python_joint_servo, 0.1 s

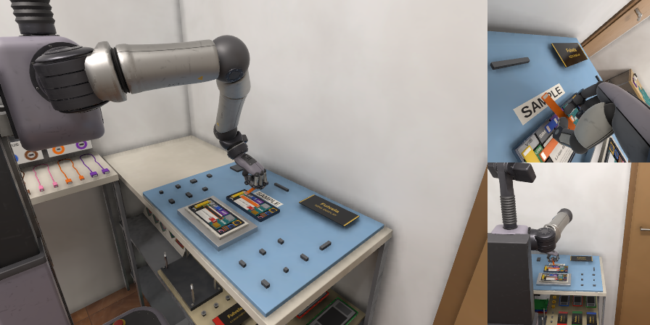R joints 99 19 40 94 75 75 -25, 485 -153 51, 2 0 -100, 25 -97 1, 3, tips 15 26 91, 16 46 92, 6 37 57, -8 35 50. Torso joints 795. Base. Camera -28 -756 486, 56 72 -40, 78 -62 -2
arm.servo_j([1.731, 0.340, 0.691, 1.639, 1.314, 1.303, -0.429])
arm.gripper.move(0.003)
arm.move_thumb(0.015, 0.026, 0.091)
arm.move_index(0.016, 0.046, 0.092)
arm.move_middle(0.006, 0.037, 0.057)
arm.move_ring(-0.008, 0.035, 0.050)
torso.move(0.795)
base.move(0.000, 0.000, 0.000)

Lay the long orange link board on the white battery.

arm.servo_j([1.669, 0.363, 0.780, 1.590, 1.615, 1.469, -0.079])
arm.gripper.move(0.000)
arm.move_thumb(0.015, 0.029, 0.090)
arm.move_index(0.017, 0.043, 0.090)
arm.move_middle(0.006, 0.037, 0.056)
